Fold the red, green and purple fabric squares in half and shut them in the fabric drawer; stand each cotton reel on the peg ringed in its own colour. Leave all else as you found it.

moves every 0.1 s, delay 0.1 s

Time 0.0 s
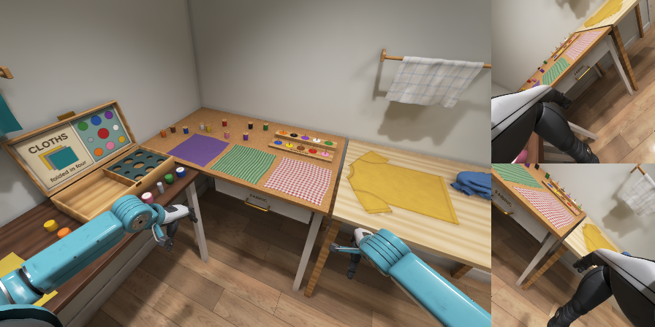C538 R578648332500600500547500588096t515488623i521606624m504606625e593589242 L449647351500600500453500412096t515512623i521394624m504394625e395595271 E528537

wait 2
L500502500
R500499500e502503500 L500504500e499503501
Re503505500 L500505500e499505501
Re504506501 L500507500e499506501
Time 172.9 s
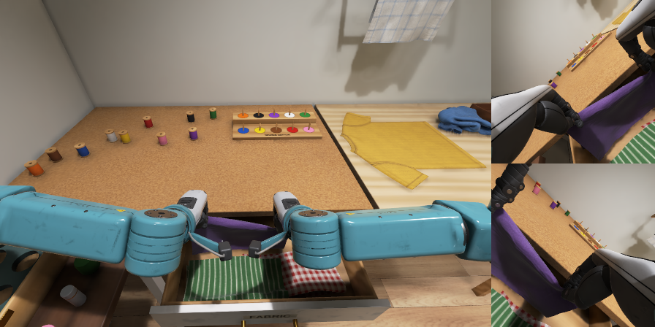C540 R520612324500598518498482598000t515533624i521544623m506543623e594562287 L474605319500598519502519402000t511443618i521458622m504431623e402555287 E500540

R500504490498500500500 L500505488497500500500
R500504490498500500500 L500504489498500500500
R500503490498500500500 L500504489498500500500
R500503491 L500505489
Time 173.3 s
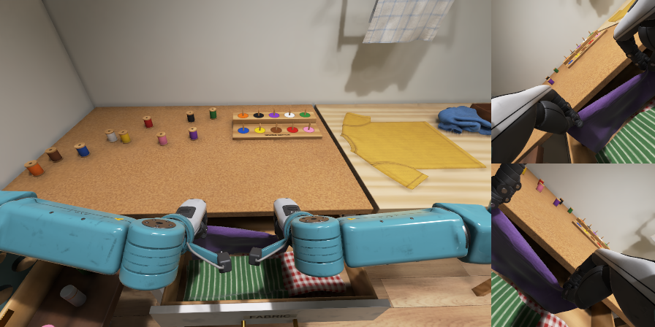C540 R520614320500599516498484599000t515533624i521544623m506543623e594564286 L474607314500599516502516401000t511443618i521458622m504431624e402556286 E500540

R500503492499500500500 L500504490499500500500
R500502494 L500503493e502499501
R500501497
hold
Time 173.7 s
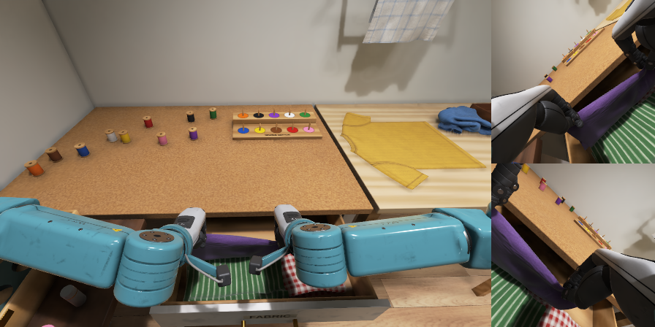C540 R520615317500599514498486599000t515533624i521544623m506543623e594565286 L474609310500599514502514401000t511443618i521458622m504431624e402557287 E500540

hold
L500500500
hold
R500500500 L500501499
R500500499 L500501496
R499501498 L500502493
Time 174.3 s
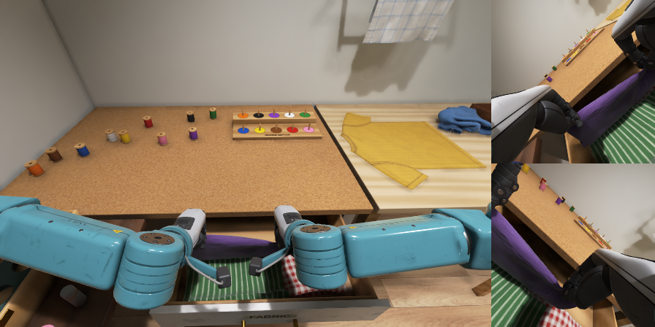C540 R520615317500599514498486599000t515533624i521544623m506543623e594565286 L474609310500599514502514401000t511443618i521458622m504431624e402557287 E500540

R499501496 L500502490
R499501496 L500503490
R500501497 L500504496
R500502498 L500505504
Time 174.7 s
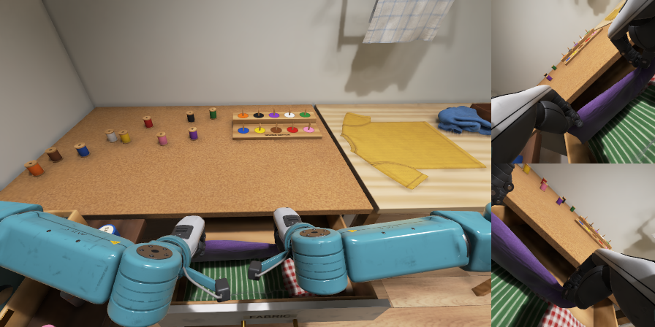C540 R520615316500599514498486599000t515533624i521544623m506543623e594566286 L474611307500599514502514401000t511443618i521458622m504431624e403559286 E500540

L500504510
R500501499 L500502513
R501501499 L500501514
R501501499 L500502513
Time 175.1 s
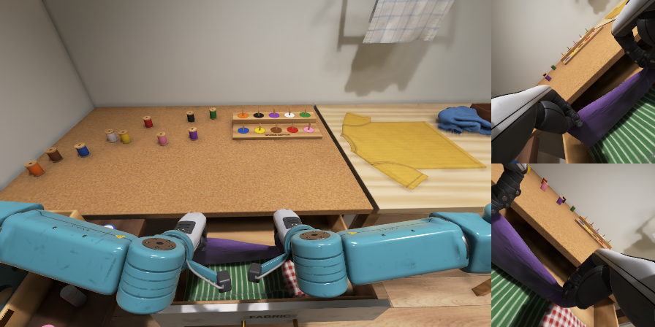C540 R520616315500599514498486599000t515533624i521544623m506543623e594566286 L474612311500599514502514401000t511443618i521458622m504431624e402559286 E500540

R501502498499500500500 L500503511
R501503497 L500505509
R501504496499500500500 L500507504
R501504495498500500500 L500509498499500500500e501501501
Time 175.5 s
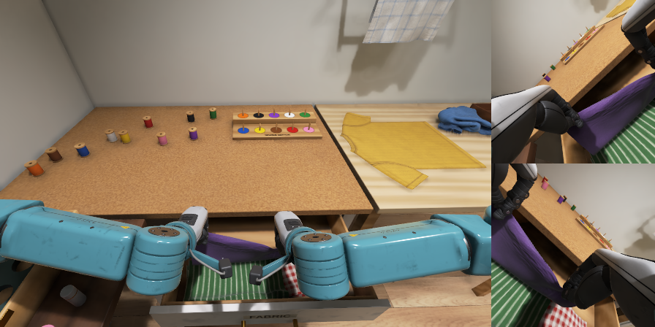C540 R520617314500599513498487599000t515533624i521544623m506543623e594567285 L474614315500599514502514401000t511443618i521458622m504431624e402559286 E500540

R500505493497500500500e499500501 L500509492498500500500
R500506491497500500500e499500500 L500509488497500500500
R500507490497500500500 L500509485496500500500
R500508489497500500500 L500509484496500500500
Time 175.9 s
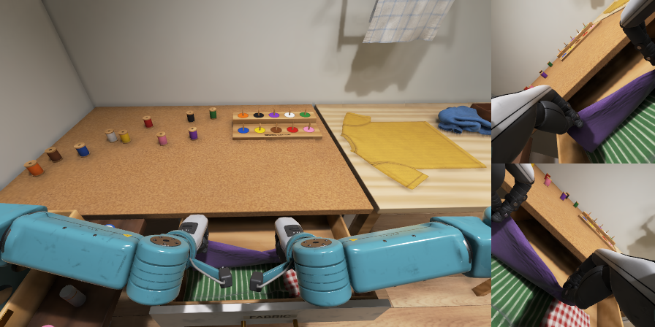C540 R521620310500600509498491600000t515533624i521544623m506543623e594567285 L474618310500600510502510401000t511442618i521458622m504431624e403560286 E500540

R500508490496500500500 L500510485495500500500
R499509491496500500500 L500511486495500500500
R500510491496500500500 L500512487496500500500
R500511492496500500500 L500513488496500500500
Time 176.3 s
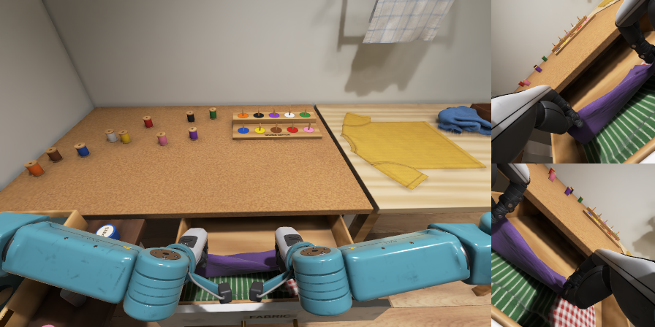C540 R520624306500600503498497600000t515533624i521544624m506543623e594570284 L474623304500600503502503400000t511442618i521458622m504431624e403564285 E500540

R500511494496500500500 L500513490495500500500
R500511495495500500500 L500513492495500500500
R500511496495500500500 L500513495496500500500
R500510498496500500500 L500512497496500500500
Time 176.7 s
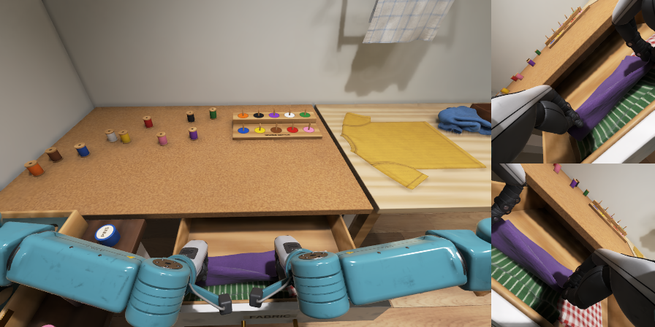C540 R521628303500600497499503600000t515533624i521544624m506543624e594572283 L474628300500600497502497400000t511442618i521458622m504431624e403567283 E500540

R500509499497500500500 L500510498496500500500e500501500
R500506500498500500500 L500507499e500499501
R500503500
hold
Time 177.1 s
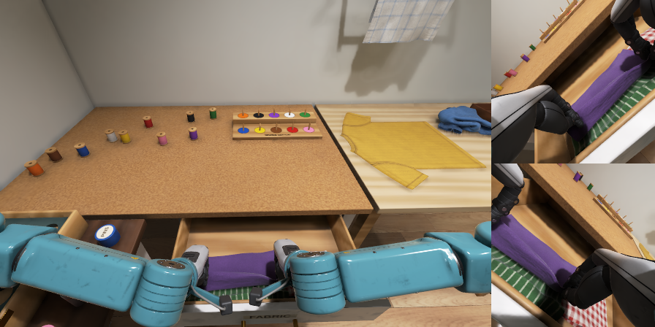C540 R520631303500600493499507600000t515533624i521544624m506543624e594573282 L474631299500600493502493400000t511442618i521458622m504431623e403567284 E500540

hold
hold
hold
hold
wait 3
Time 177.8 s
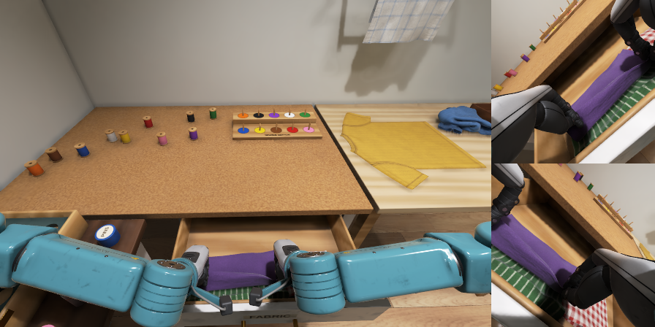C540 R520631303500600493498507600000t515533624i521544624m506543624e594573282 L474631299500600493502493400000t511442618i521458622m504431623e403567284 E500540

hold
hold
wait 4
R500501499499500499500 L500501499498500500500
R500501498497500499500 L500501497496500500500
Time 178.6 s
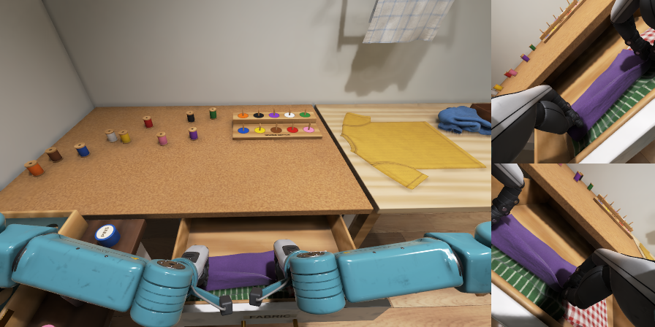C540 R520631303500600493499507600000t515533624i521544624m506543624e594573283 L474631299500600493502493400000t511442618i521458622m504431623e403567284 E500540

R500501498496500500500 L500502496495500500500
R500501498496500500500e500496502 L500502494494500499500
R500502497497500500500 L500502495495500499500
R500501498497500500500m499493496 L500501496496500500500
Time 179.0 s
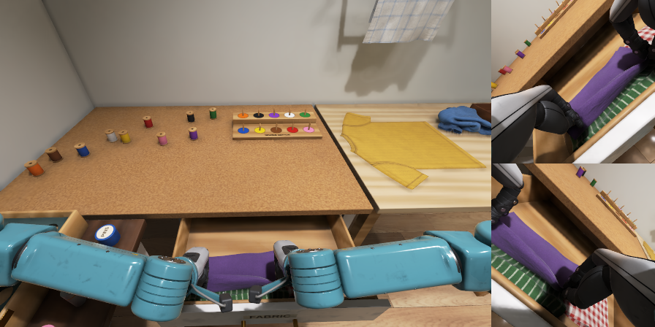C540 R520632302500599488498512599000t515533624i521544624m506543624e594572283 L474632297501599485502485401000t511442618i521458622m504431623e402567283 E500540

L500501498
hold
hold
Rt503529488m500494496
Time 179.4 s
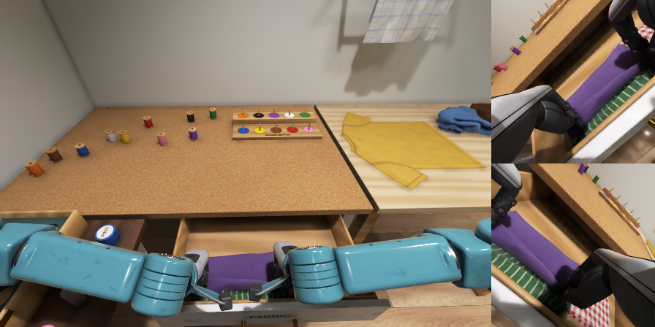C540 R521632301500599486499514599000t515533624i521545624m505543623e594572283 L475632296500598483502483402000t511442618i521458622m504431623e402567283 E500540

Rt502521492i499491495m500501498 Lt506496498i499505497m501503500
Rt501506498i500508501m499512501 Lt505515504i501490502m500503501
Rt500495500i501520501m499523503 Lt503526506i501479503m500503502
Rt500492501i501519502m499520502 Lt504526505i500478503
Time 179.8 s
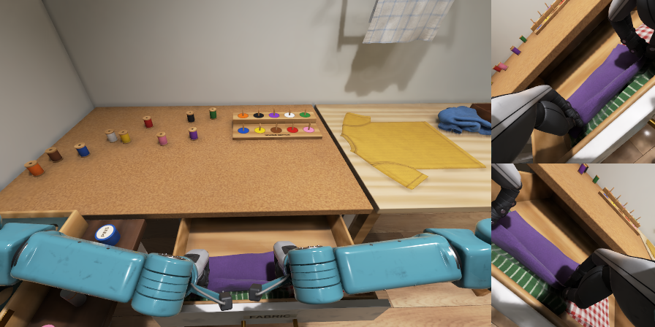C540 R521632301500599486499514599002t515536623i520552624m504554624e594572283 L475632296500599483502483402000t511450620i521454622m504433625e403567283 E500540

Rt500490502i501517501m500513501 Lt504524505
Rt500495501i500506500m500504500 Lt502512502i499491501
Rt500499500
Ri500499500 Lt500501500
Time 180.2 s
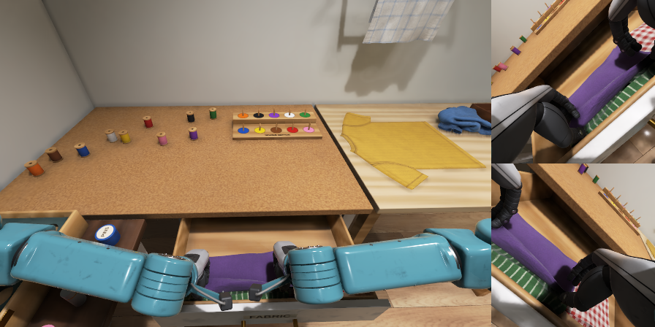C540 R521632301500599486499514599025t515527624i521567625m504567625e594572283 L475632296500599483502483402024t515473625i521434625m504434626e403567283 E500540

hold
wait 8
R500497500 L500497500
R500494500 L500493501
R500490501 L500489501
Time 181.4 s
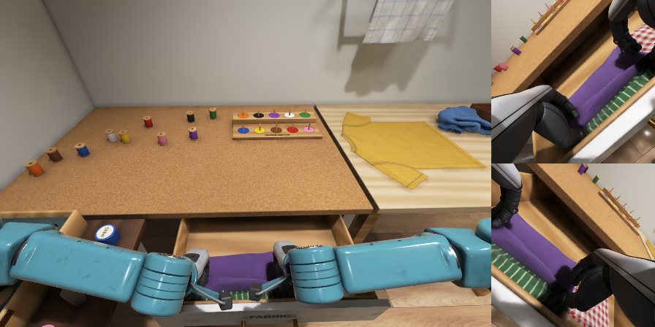C540 R521631301500599486498514599024t515527624i521566625m504567625e594571283 L475631296500599483502483402024t515472624i521434625m504434626e402566283 E500540

R500487501 L500487501
R500486501 L500486501
R500486500 L499485503
R500483502503500500500 L499482505503500500500
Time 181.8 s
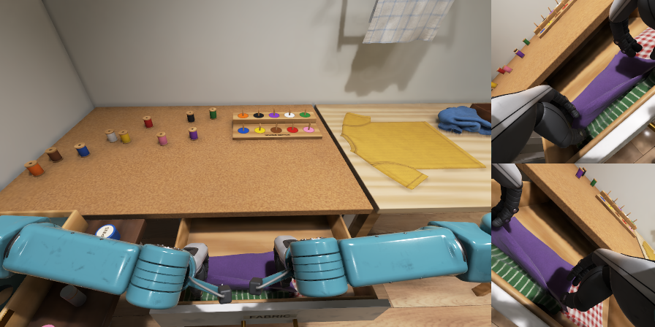C540 R521625302500599486499514599024t515527624i521566625m504567625e594569284 L474625297500599483502483401024t515472624i521434625m504434626e402563284 E500540

R500479503505500500500e501489505 L500478506506500500500e500487505
R501476503507500500500 L500475508509500500500
R502475503508500500500 L500475510509500500500
R502479503506500500500 L499479509508500501500
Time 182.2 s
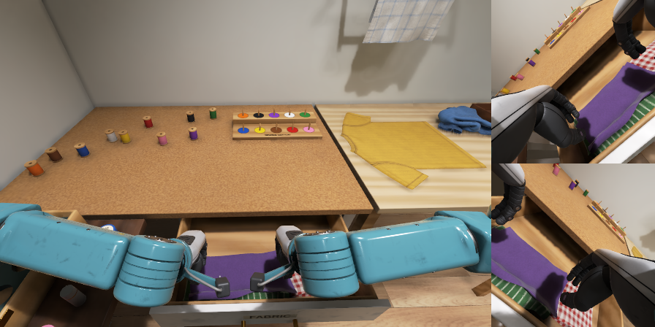C540 R521615303500600496498504600024t515527624i521566625m504567625e595565286 L474615301501600494502494400024t515472624i521434625m504434626e401558286 E500540

R501485503505500500500 L499485506506500501500
R500492501 L500492503
R500497500 L500497502501500500500
R500500500
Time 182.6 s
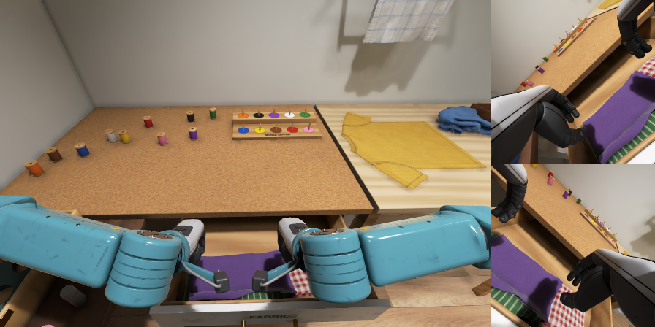C540 R521611304500600500498500600024t515527624i521566625m504567625e595563286 L474611303500600500502500400024t515472624i521434625m504434626e402557286 E500540

hold
hold
B493496500
B481489500
B468482500
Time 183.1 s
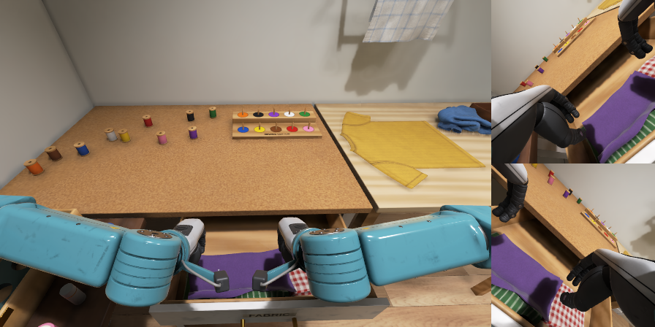C541 R521611304500600500498500600024t515527624i521566625m504567625e595563285 L474611303500600499502499400024t515472624i521434625m504434626e402556285 E500540

B458476499
B453473499
L500500499 B452473500
B455475500
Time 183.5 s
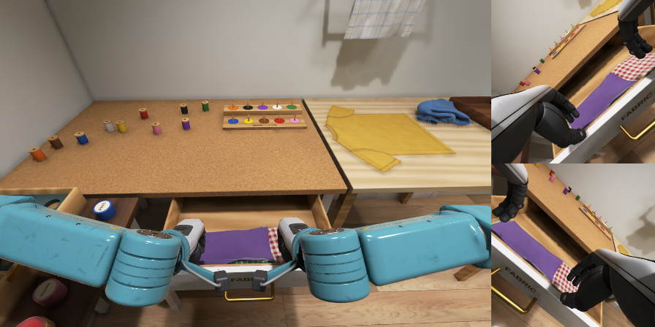C540 R521611304500600500498500600024t515527624i521566625m504567625e595563286 L474611303500600500502500400024t515472624i521434625m504434626e401557286 E500540

B463479499
B474485499
B487492500
hold
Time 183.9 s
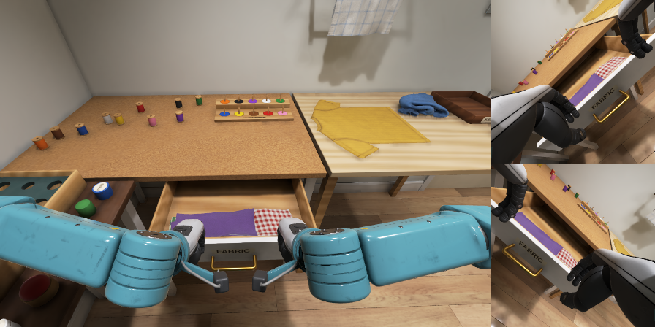C540 R521611304500600500498500600024t515527624i521566625m504567625e595563287 L474611303500600500502500400024t515472624i521434625m504434626e401557287 E500540

hold
hold
hold
hold
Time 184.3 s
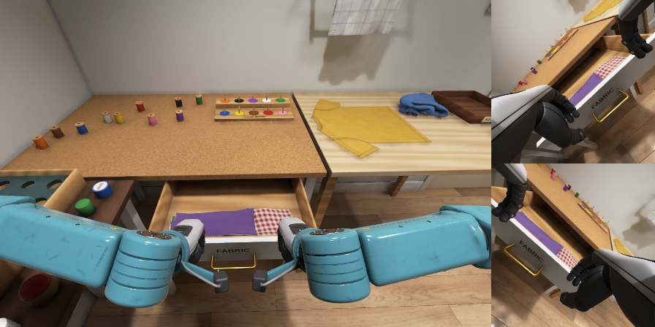C540 R521611304500600500498500600024t515527624i521566625m504567625e595563286 L474611303500600500502500400024t515472624i521434625m504434626e402557286 E500540

hold
R500503500504500500500 L497497502
R500505500508499500500 L494492504
R499508499512499500500 L491487507
